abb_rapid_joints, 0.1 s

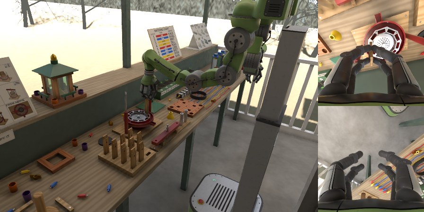R joints 85 -22 70 61 124 142 -5, 112 -584 202, 0 0 -100, 72 69 0, 35, tips 18 -26 147, 18 26 147, -18 26 147, -18 -26 147. L joints 1 7 46 57 124 143 15, 559 208 207, 1 0 -100, 31 95 0, 0, tips 18 7 146, 18 -6 145, -18 -8 147, -18 12 146. Torso joints 797. Base. Camera -179 1259 785, 48 -76 -44, -83 -55 5
T_ROB_R: MoveAbsJ [85.5,-21.7,70.4,61.4,124.5,142.2,-5.0], vmax, fine, tool0;
T_ROB_R: g_MoveTo 35.5;
T_ROB_R: Set_thumb [18.4,-25.8,146.5];
T_ROB_R: Set_index [18.4,25.7,146.8];
T_ROB_R: Set_middle [-18.4,25.7,146.8];
T_ROB_R: Set_ring [-18.4,-25.8,146.7];
T_ROB_L: MoveAbsJ [1.4,7.3,46.4,57.0,124.3,142.6,14.6], vmax, fine, tool0;
T_ROB_L: g_MoveTo 0.0;
T_ROB_L: Set_thumb [18.4,7.2,145.6];
T_ROB_L: Set_index [18.4,-6.0,145.5];
T_ROB_L: Set_middle [-18.4,-7.9,146.7];
T_ROB_L: Set_ring [-18.4,11.6,146.4];
Set_torso [796.7];
Set_base [0.0,0.0,0.0];

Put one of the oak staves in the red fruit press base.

T_ROB_R: g_MoveTo 35.8;
T_ROB_R: Set_thumb [18.4,-26.4,146.5];
T_ROB_R: Set_index [18.4,26.0,146.9];
T_ROB_R: Set_middle [-18.4,26.0,146.9];
T_ROB_R: Set_ring [-18.4,-26.3,146.9];
T_ROB_L: MoveAbsJ [1.4,7.7,44.4,57.6,125.8,140.6,16.1], vmax, fine, tool0;
T_ROB_L: Set_thumb [18.4,5.5,144.8];
T_ROB_L: Set_index [18.4,-3.0,144.1];
T_ROB_L: Set_middle [-18.4,-2.6,144.2];
T_ROB_L: Set_ring [-18.4,7.1,144.7];
Set_base [0.0,-0.1,0.0];
